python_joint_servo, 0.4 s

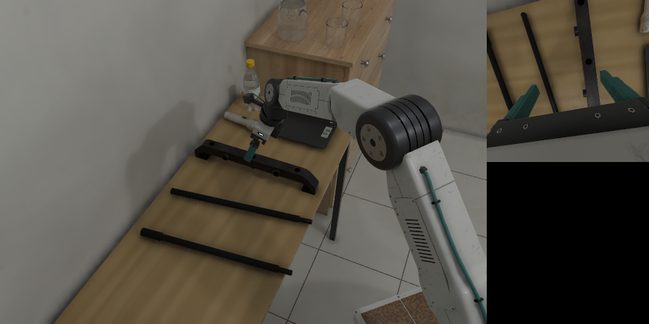R joints 82 40 78 21 47 128, 403 -780 190, 30 -23 -93, -66 -75 -3, 110. Camera 680 130 1079, -17 -68 -71, -95 31 -7
arm.servo_j([1.427, 0.696, 1.366, 0.367, 0.828, 2.232])
arm.gripper.move(0.110)

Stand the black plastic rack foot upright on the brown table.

arm.servo_j([1.439, 0.790, 1.254, 0.281, 0.842, 2.326])
